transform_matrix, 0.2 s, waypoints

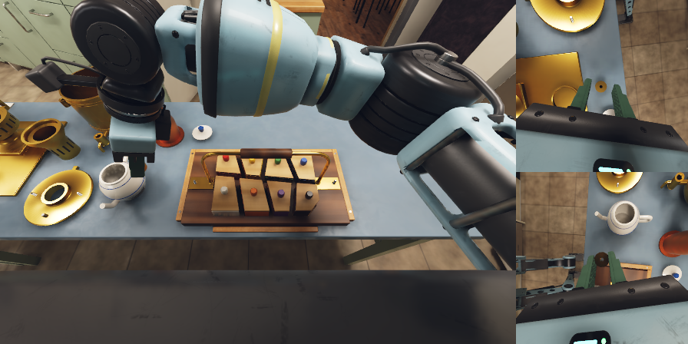R 405 210 912, -12 39 -91, 96 29 0, 23. L 383 692 803, -14 -39 -91, -94 35 -1, 38. Base. Head 0 58. Camera 211 0 1199, 52 0 -85, 0 -100 0
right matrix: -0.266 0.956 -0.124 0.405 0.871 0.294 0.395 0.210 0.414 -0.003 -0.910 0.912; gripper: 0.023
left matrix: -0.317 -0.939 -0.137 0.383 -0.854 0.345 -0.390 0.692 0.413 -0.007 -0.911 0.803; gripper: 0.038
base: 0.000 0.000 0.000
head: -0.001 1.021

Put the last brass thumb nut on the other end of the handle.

right matrix: -0.470 0.855 -0.217 0.410 0.779 0.518 0.352 0.159 0.414 -0.004 -0.910 0.933; gripper: 0.000
head: -0.002 1.020
